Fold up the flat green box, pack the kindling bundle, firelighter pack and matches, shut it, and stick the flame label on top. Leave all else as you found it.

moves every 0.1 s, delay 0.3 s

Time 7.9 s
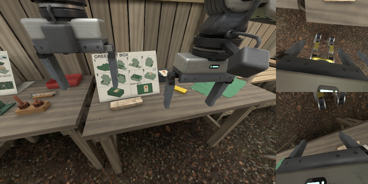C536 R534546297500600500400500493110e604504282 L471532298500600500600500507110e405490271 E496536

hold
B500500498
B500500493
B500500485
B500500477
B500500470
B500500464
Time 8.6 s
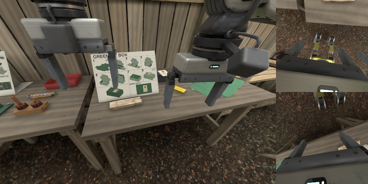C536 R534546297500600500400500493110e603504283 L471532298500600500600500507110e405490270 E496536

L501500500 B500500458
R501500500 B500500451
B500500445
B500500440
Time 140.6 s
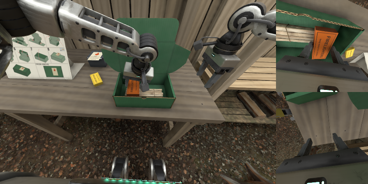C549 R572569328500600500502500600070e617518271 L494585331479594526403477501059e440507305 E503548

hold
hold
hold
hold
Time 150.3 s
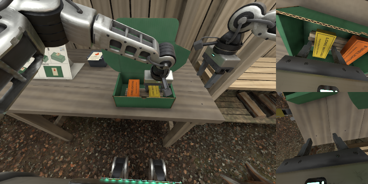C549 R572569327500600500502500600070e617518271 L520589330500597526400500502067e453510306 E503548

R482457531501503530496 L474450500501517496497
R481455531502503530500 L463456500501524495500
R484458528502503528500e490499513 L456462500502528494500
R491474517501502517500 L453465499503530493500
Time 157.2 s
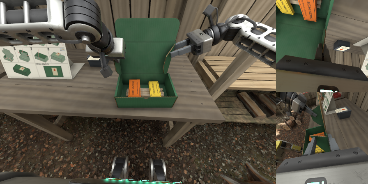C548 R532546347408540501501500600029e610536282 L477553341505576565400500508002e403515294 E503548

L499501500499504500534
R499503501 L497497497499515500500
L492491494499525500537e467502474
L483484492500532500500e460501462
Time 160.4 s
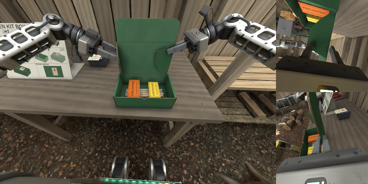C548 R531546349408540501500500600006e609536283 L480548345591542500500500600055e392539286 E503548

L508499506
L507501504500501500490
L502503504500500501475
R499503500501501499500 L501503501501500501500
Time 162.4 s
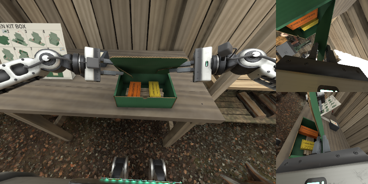C549 R531555329409530529501432573006e625543256 L485555329591530527500432573027e380544267 E503548

L468489491
L467488490499500501508
L480483497494497505500
L496479506488493510500
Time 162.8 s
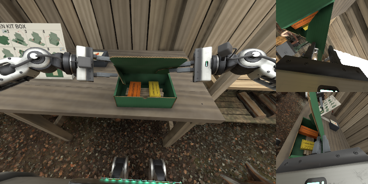C549 R531555329409529529501432573006e625543256 L476552326591530528500432573044e375541259 E503548

L507478510485491513505
L517478509484491514500
L528479506484491514503e525483552
Re500502499 L538482503486492513500e533477554
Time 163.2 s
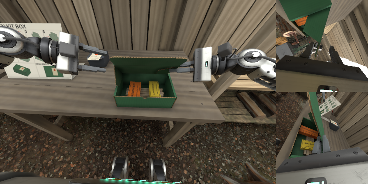C549 R531555329409529529501432573006e625543256 L473542327582549530502446584057e376536262 E503548

Re501497499 L546486500487494511500
L556489497487495509500
L561493498488494508500
L554496498490494509500
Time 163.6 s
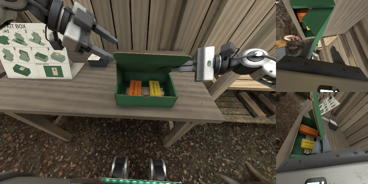C548 R535555330410529531503431573008e626542254 L484535328568569525503463593061e389527284 E503548

R500502500 L550496495492496508500
L550498495492498508500
L542499496493498507500
L522500497496499503503
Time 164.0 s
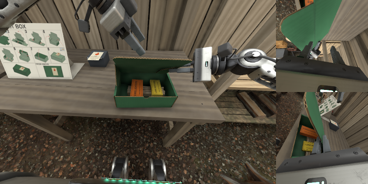C549 R531555329409530529501431573007e625542256 L509532327555581518500479598060e414515301 E503548

L505500499
hold
hold
hold
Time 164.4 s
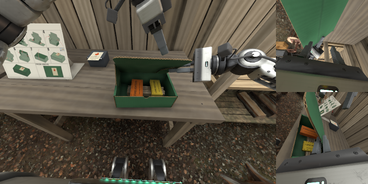C549 R531555329409530529500431573007e625542256 L520532326550586513500486599063e427511305 E503548

hold
L502511491501501500500
L503523482502501500500
L502529486502501500500
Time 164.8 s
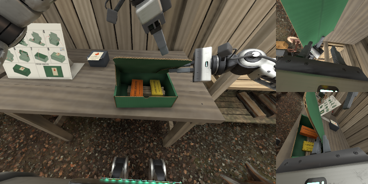C549 R531555329409530529500431573007e625542256 L520532326550586513500485599063e427511304 E503548

L501532494
L501532498e495511501
L501529500500500500497
L501524504
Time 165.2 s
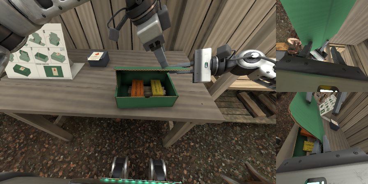C549 R532556329409531529500431573008e625542256 L521543320550585514502483599063e424516305 E503548

L501521509501499500488
L501517510501499500500
L501514509
L501512509
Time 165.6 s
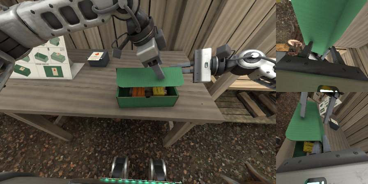C549 R532556329410531530500431572008e625542256 L521552321551585513502484599051e423520305 E503548

R498496498499499503518 L501510509
L500508507
hold
hold
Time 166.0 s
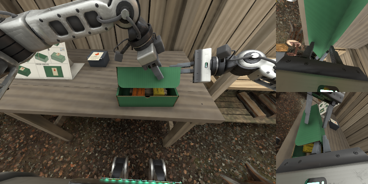C549 R532556329409530529500431573012e625542256 L521555324551585514501483599051e423522305 E503548

R501499499499500501508
R510496496
R522492491500500500510 L500502503501499500496
R532488489 L500503502501499501490
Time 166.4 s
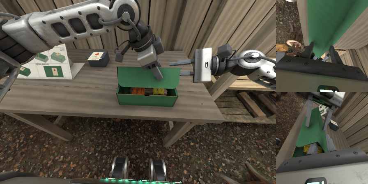C549 R532555329409529529501432573034e625542256 L521556324551585513502484599052e423523306 E503548

R536490491497500500491 L500502502500500501500
R530499504486501497500 L499503503500500501508
R521510521474502493485
R516515528468503492500
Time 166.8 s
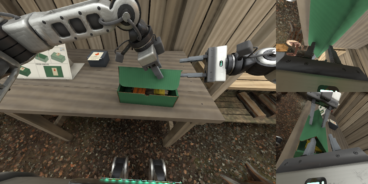C548 R544551325409530529502433574040e629538246 L521556324551585514502483599044e424523306 E503548

R516516528467504491491
R515516526468504491500
R512518526470503492493
R503527532481502492500
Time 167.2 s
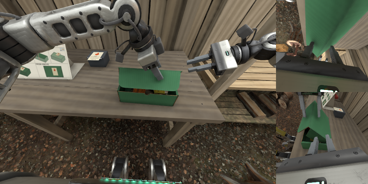C549 R553556336414550515500471596016e624539260 L521556324550585513502484599053e424523306 E503548

R493537538493501492492
R485543537499501492500
R478542533501501493500e470507529
R467535519e477508520
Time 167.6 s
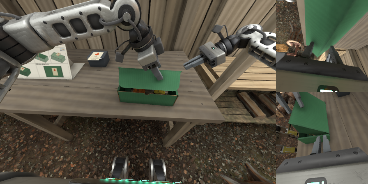C549 R553570351422563500501501600000e612540279 L521556324550585513502484599053e424523306 E503548

R458525505
R464517496
R475511493
R487506489
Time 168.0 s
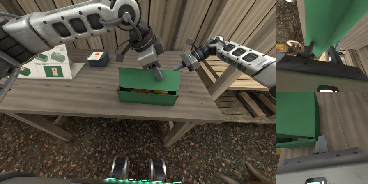C549 R540583358426567501502501600000e601544288 L521556324550585513502484599053e424523306 E503548

R493504486
R497503490
hold
R498502496
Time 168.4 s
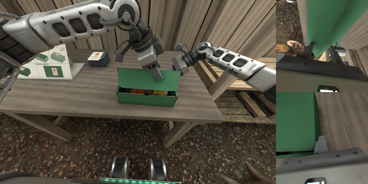C549 R534585355426567502503500600000e602546287 L521556324550586513502484599053e424523306 E503548

hold
L501502503502500500496
L503506503506505499500
L504510502510509499500
